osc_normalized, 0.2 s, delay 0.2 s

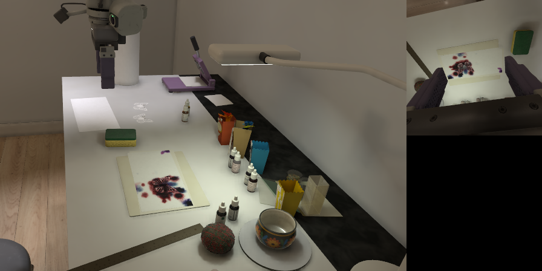R 469 -143 291, 0 0 -100, 0 100 0, 94. Camera 388 -983 591, 34 82 -47, 94 -33 10

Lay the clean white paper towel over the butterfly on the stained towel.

[-0.012, 0.133, -0.080, 0.000, 0.000, 0.007, -0.77]
